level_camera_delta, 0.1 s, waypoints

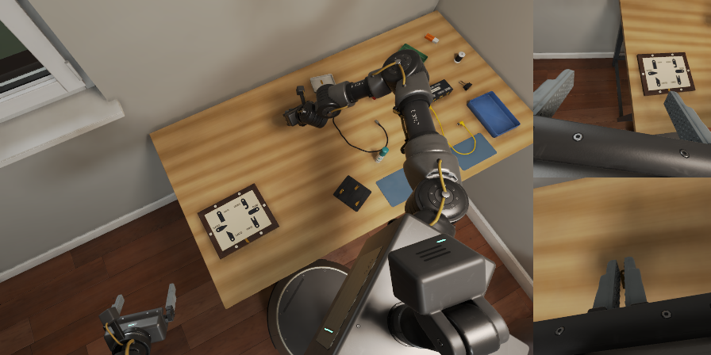R 83 1105 698, -34 77 55, 85 0 53, 8. L -285 811 18, -15 71 69, 98 0 21, 110. Base. Camera 1188, -1 93 36, 100 1 0

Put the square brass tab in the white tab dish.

R565507584499500500499 L500500500500501500500 B500500500
